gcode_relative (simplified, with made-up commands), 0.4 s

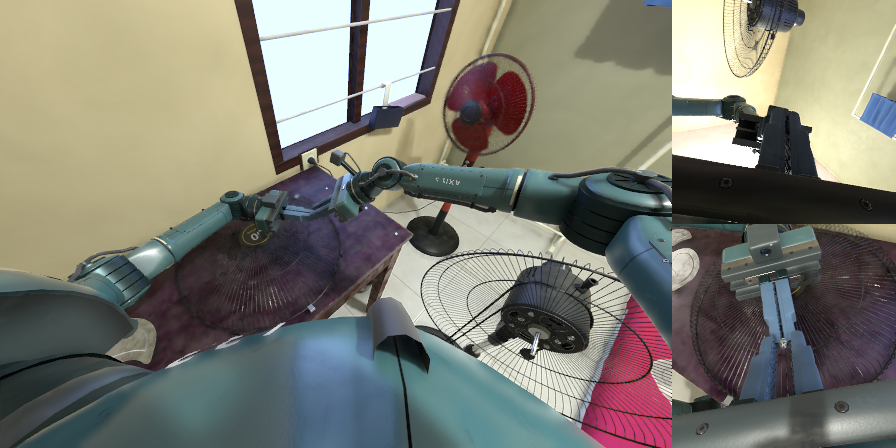R 488 142 989, -1 76 -64, 100 1 0, 15. L 487 164 971, 1 -100 1, 100 1 0, 2. Base. Head 11 49. Camera 106 16 1396, 65 13 -75, 20 -98 0

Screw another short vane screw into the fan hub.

T1 G91 G1 X-0.4 Y0.0 Z0.1 A0.0 B0.0 C0.0 S5.0
T2 G91 G1 X0.0 Y0.0 Z0.0 A0.0 B0.0 C0.0 S0.0
